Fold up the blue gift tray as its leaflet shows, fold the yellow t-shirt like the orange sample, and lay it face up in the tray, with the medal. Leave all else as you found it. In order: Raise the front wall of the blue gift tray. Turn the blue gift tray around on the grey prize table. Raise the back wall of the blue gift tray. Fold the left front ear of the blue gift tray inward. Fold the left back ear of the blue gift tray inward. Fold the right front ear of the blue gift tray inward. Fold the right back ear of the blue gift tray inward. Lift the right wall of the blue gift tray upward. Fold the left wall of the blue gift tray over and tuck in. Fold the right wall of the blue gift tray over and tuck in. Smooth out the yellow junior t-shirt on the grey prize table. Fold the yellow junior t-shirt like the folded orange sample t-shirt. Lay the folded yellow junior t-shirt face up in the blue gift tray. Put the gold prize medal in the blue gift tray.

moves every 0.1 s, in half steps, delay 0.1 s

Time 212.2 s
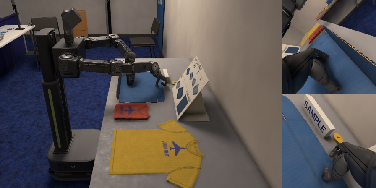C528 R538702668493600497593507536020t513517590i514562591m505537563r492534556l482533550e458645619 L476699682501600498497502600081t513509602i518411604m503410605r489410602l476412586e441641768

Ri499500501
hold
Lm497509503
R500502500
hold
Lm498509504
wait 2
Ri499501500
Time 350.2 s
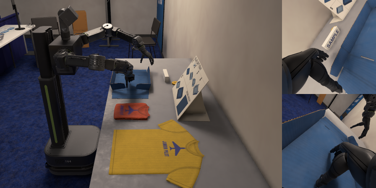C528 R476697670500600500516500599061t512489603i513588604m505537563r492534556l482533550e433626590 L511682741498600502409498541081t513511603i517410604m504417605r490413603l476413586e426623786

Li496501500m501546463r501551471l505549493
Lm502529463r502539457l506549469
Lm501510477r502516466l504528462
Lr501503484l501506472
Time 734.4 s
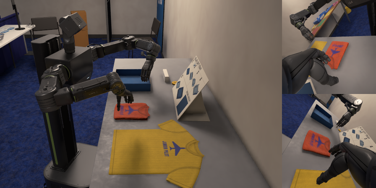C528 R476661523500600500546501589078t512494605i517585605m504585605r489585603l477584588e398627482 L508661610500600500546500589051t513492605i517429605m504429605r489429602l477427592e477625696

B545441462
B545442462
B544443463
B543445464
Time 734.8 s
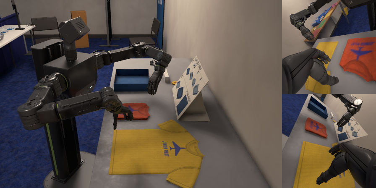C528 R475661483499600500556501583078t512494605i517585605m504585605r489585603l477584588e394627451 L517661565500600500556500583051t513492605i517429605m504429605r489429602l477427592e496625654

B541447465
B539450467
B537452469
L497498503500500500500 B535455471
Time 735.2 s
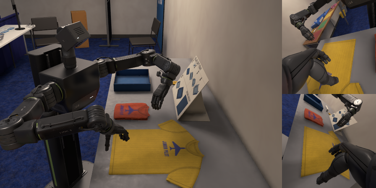C528 R471661447499600500564500577078t512494605i517585605m504585605r489585603l477584588e386627423 L521661525500600500564500577051t513492605i517429605m504429605r489429602l477427592e510625614

B532459473
B529463475
B526467478
B523472481
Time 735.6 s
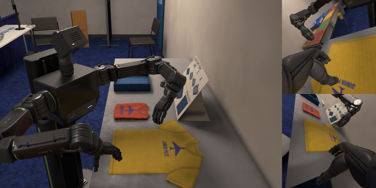C528 R465661419499600500570500572078t512494605i517585605m504585605r489585603l477584588e379627402 L521661493500600500570500572051t513492605i517429605m504429605r489429602l477427592e517625582

B519476484
B515481487
B512485490
B508490493
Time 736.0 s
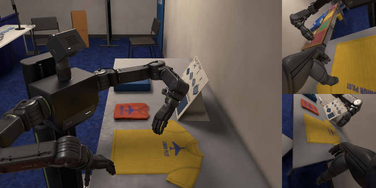C528 R461661404499600500573500569078t512494605i517585605m504585605r489585603l477584588e373627389 L520661475500600500573500568051t513492605i517429605m504429605r489429602l477427592e521625562

hold
hold
hold
L500500503
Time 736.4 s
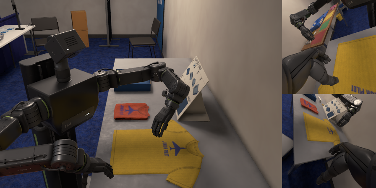C528 R460661402499600500573501568078t512494605i517585605m504585605r489585603l477584588e372627386 L520661473500600500574500568051t513492605i517429605m504429605r489429602l477427592e521625558

hold
hold
hold
hold
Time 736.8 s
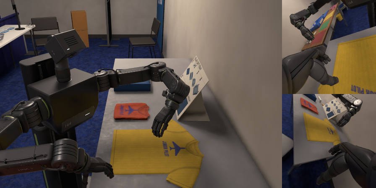C528 R460661402499600500573501568078t512494605i517585605m504585605r489585603l477584588e372627386 L520661472500600500574500568051t513492605i517429605m504429605r489429602l477427592e521625558

R500506534500492500500i500498500m500498500l500499501 L511506515500492500500t500501500i500499500m500499500r500499500l500499500
R505512566500486500500t500506500i500493500m500492500r500494500l500494503 L524514528500482500500
R506518590500480500500t500511500i500488500m500487500r500489500l500490504 L535520537500476500500
R508518597500480500500t500510500i500490500m500493501r500489500l500492503 L538520542500474500500
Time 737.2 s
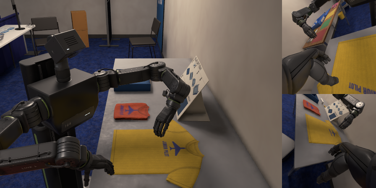C528 R461663408499600500570501572069t513498605i517580605m504580605r489582603l477580590e373627386 L523663475500600500569500572052t513493605i517429605m503428605r489428602l477426592e521626560

R505518598500478500500t500504499i500495500m500495500r500496500l500496501 L538520542500474500500
R506520596501478498500t500503499i500498500m500497500r500497500e538498498 L538520539500474500500
R506520596501478498500t500503500i500497500m500498500 L536520538500474500500
R506520596501478498500t501512500i500493500m500496500 L536520538500474500500
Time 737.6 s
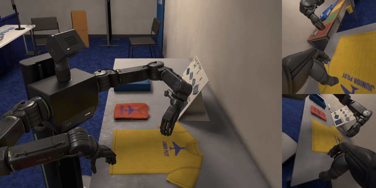C528 R462666425500600499560501580054t513506604i517572605m504572605r489574603l477574592e378628386 L530666482500600500557500582052t513493605i517429605m503428605r489428602l477426592e519628568

R506518596500478500500t500501500i501500500m499500500 L538520539500474500500
R506518596500478500500i500502500 L538520539501474498500
R506518596500478500500m500501500 L538518539501474498500
R504520595503480500500e568498509 L538518539501474498500
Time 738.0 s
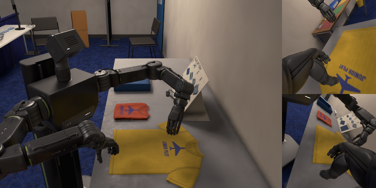C528 R463670442499600499549501587050t513509604i518571605m503572605r489573603l477574592e387628386 L536670488500600500543500590052t513493605i517429605m503428605r489428602l477426592e517630574

R504520595503480500500e572498513 L535518539500474500500
R504520595501480498500e574494517 L535520539498474499500
R503520596501478498500 L536520538498474499500e488502524
R504518595501478498500 L536520538500476500500e488500524
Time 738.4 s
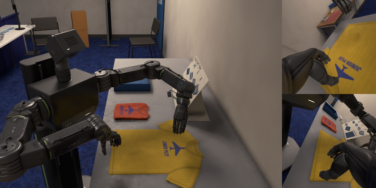C528 R465673458500600499538501593051t513507604i517571605m504572605r489573603l477574592e400627388 L543674495500600500529500596052t513493605i517429605m503428605r489428602l477426592e515632580

R504518595501478498500 L536518538500474500500
R504520595501478498500 L536520538500474500500
R504520595501478498500 L536520538501474498500
R504520595500478500500 L536520538501474498500
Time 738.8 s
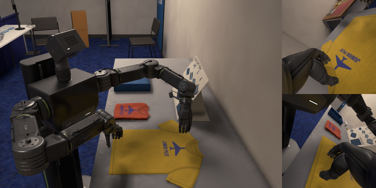C528 R466677477500600499523501597051t513507604i517571605m504572605r489573603l477574592e418627395 L551678503500600500511500599052t513493605i517429605m503428605r489428602l477426592e512632585

R504518595500480500500 L535520537501476498500
R504520595501480498500 L532524534500476500500
R503528591501480498500 L525534529500480500500
R501538587501480498500 L519544524500482500500
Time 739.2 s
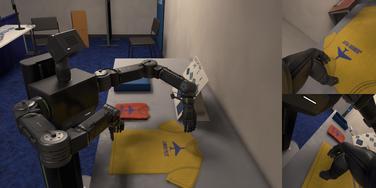C528 R467681494500600499511501599051t513507604i517571605m504572605r489573603l477574592e433629405 L557683509499600500497500600052t513493605i517429605m503428605r489428602l477426592e510634588

R499548580501482498500e563526562 L516550521501484498500
R497556576501484498500e555532559 L515552520501486498500
R496564561501488498500e543536551 L510554513500490497500e502506501
R497568547501490498500e531542541 L504552508498494499500e504510495
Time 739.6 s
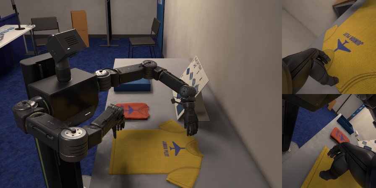C528 R467689506500600499501501600051t513507604i517571605m504572605r489573603l477574592e441632413 L560691512500600500489500599052t513493605i517429605m503428605r489428602l477426592e510635589

R497550526 L500536503
hold
hold
hold
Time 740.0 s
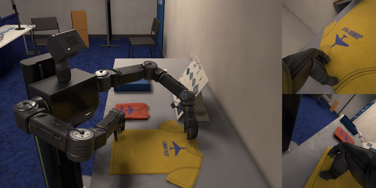C528 R467697510500600500498500600051t513507604i517571605m504572605r489573603l477574592e445638419 L560697513500600499488500599052t513493605i517429605m503428605r489428602l477426592e510636588

hold
R498500499
hold
L497498497
R497500497
L497498497
hold
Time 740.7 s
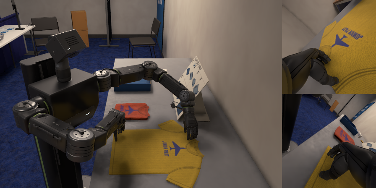C528 R467697510500600500498500600051t513507604i517571605m504572605r489573603l477574592e445638419 L560697512500600499487501599052t513493605i517429605m503428605r489428602l477426592e510636588

R498500499
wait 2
R497500500
R497502500 L498502499
R497504500 L498504499
R497506500 L497506500
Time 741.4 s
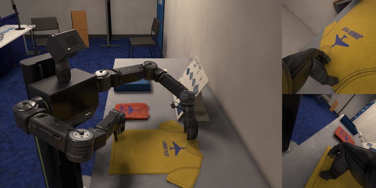C528 R467698510500600500498500600051t513507604i517571605m504572605r489573603l477574592e445638419 L560698512500600499488501599052t513493605i517429605m503428605r489428602l477426592e510637588

R497506500 L497506500
R497506500 L497504500
R497506500 L497504500
R498506499 L497506500
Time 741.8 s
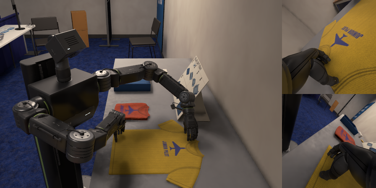C528 R467698510500600500498500600051t513507604i517571605m504571605r489573603l477574592e445639419 L560698512500600499487501599052t512493605i517428605m503428605r489428602l477426592e510637588

Ri501501500
L497506500
hold
Rm499501501
Lt501500500m500500501
Rt500500501i500501500
hold
Rt500505500i500495500m500495500r500495500l500495500 Lt501495500i500505500m500505500r500505500l500505500
Rt500504499 L497504500
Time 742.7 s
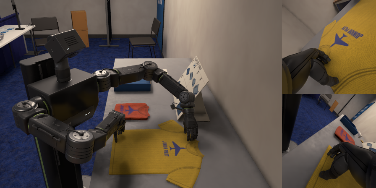C528 R467698510500600500498500600052t512507605i517571605m503571605r489573603l477574592e445639419 L560698512500600499487501599052t512493604i517429605m503428605r489428602l477426592e510637588

R498504499i500495500r500495500l500495500 Li500505500m500505500r500505500l500504500
Rt500505500i500495500m500495500r500495500l500495500 Lt500495500i500505500m500505500r500505500l500504500
Rt500505500i500495500r500495500l500495500 Lt500495500i500505500m500505500r500505500l500504500
Ri500495500m500496500r500494500l500495500 Lt500495500i500505500m500505500r500505500l500504500
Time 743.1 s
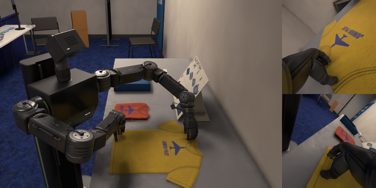C528 R467698510500600500498500600044t512511604i517567605m503567605r489566603l477567592e445639419 L560698512500600499487501599045t512491604i517434605m503434605r489434602l477432592e510637588

Rt500504500i500495500m500496500r500494500l500495500 Lt500495500i500505500m500505500r500505500l499504500
Rt500504500m500496500r500494499l500495500 Lt500495500i500505500m500504500r500505500l499504500
Rt500504500i500496500m500496500r500494500l500495500 Lt500495500i500504500m500504500r500505500l500504500
Rt501504500i500496500m500496500r500494500l500495500 Lt500495500i500504500m500504500r500505500l500505500
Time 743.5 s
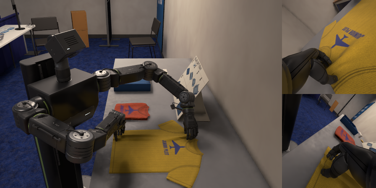C528 R467698510500600500498500600035t512515604i517562605m503562605r489559602l477561592e445639419 L560698512500600499487501599036t512488604i517439605m503439605r489441602l477437592e510637588

Rt501505500i501496500m500496500r500495500l500495500 Lt500495500i500505500m500504500r500505500l500505500
Ri501496500m500496500r500494500l500495500 Lt500495500m500504500r500505500l500505500
Rt500505500i500496500m500496500r500494500l500495500 L497502500t500494500i500505500m500504500r500505500l500505500
Rt500505500i500496500m500496500r500494500l500495500 Lt500494500i500505500m500504500r500505500l500505500
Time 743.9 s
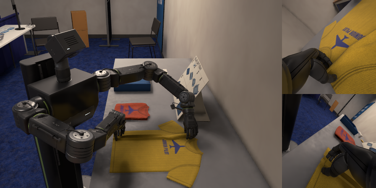C528 R467698510500600500498500600027t512518604i518558605m503557605r489553602l477555592e445639419 L560698512500600500487500599028t512485605i517444605m503444605r489447602l477443592e510637588

Rt500505500i500496500m500496500r500494499l500495500 L497504500t500494500i500505500m500504500r500505500l500505500
Rt500505500i500496501m500496501r500493499l500495500 Lt500494500i500505500m500504500r500505500l500505500
Rt501506500i500497501m500496501r500494500l500495500 Lt500494500i500505500m500504500r500505500l500506500
Rt501506500i500496500m500496500r501494500l500495500 Lt500493500i500505500m500504500r500505500l500506500
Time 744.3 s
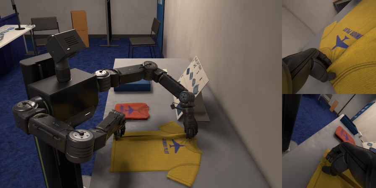C528 R467698510500600500498500600018t512522605i518553605m503552605r489546602l477548592e445639419 L560698512500600500487500599018t512479605i517450605m503449605r489453602l477449592e510637588

Rt501506500i500494500m500495500r501494500l500495500 Lt500493500i500506500m500504501r500505500l500506500
Rt500506500i500494500m500495500l500495500 Lt500493500i500506500m500504501r500505500l500506500
Rt500507500i500494500m500495500l500496500 L500504500t500493500i500507499m500505500r500504500l500505500
Rt500508499i500493499m500495500 Lt500492499i500507498m500506499
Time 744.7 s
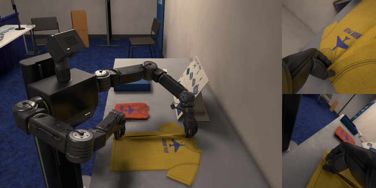C528 R467698510500600500498500600008t512526605i517548606m504546605r490539603l477542592e445639419 L560698512500600499487501599007t512473605i517455606m503454606r489459602l477457592e510637588

Rt500504499i500493499m500495500 Lm500506499
R498504499i500493498m500494500 Lt500496499m500506500
Rt501513496m500497498 Lt501480493i499510496m500504497
Rt503529489i499488495m501494496 L497504500t504466484i498517491m501508494
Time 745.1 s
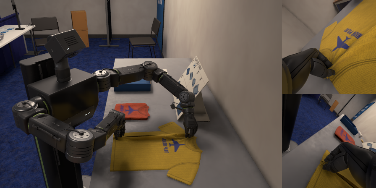C528 R467698510500600500498500600003t512526606i518542605m503542606r490538603l477540592e445639419 L560698512500600499487501599002t513472606i518458606m503458606r489461602l477460592e510637588

Rt506541479i498482491m501491494 Lt506457474i497523487m501511492
Rt506543475i497480489m501489493 Lt506458475m501511493
hold
Ri498479488m501488493
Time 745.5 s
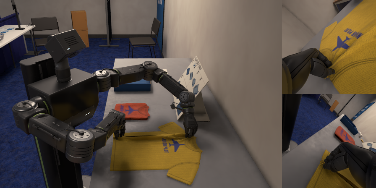C528 R467698510500600500498500600000t512530605i518542605m503543606r490538603l477540592e445639419 L560698512500600499487501599000t513469605i518457606m505457605r489461602l477460592e510637588

Rt506541475i497478488 L498504499
hold
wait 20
R497494497 L498494499
R497482495 L498482496
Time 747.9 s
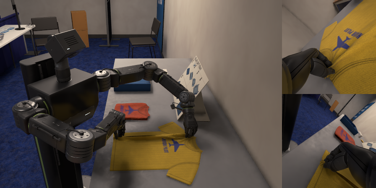C528 R467698510500600500498500600000t512531605i518542606m502542605r490538603l477540592e445639419 L560698512500600499487501599000t513469605i518457606m506457605r489461602l477460592e510637588

R496472492502500501500 L498470493
R495466491 L496464492501500498500
R496468486 L495464488
R496470483 L497468482
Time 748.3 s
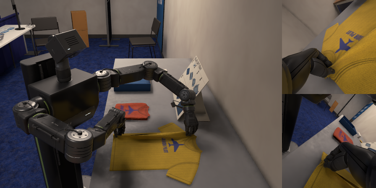C528 R467693509500600500498500600000t513532605i518543606m502542605r490538603l477540592e444637417 L560694511500600500488500599000t513469605i518457606m506457606r489461602l477460592e510636588

R498472477 L499470479
R498474477 L499472476
R498474477 L499470476
R496474476 L496472476
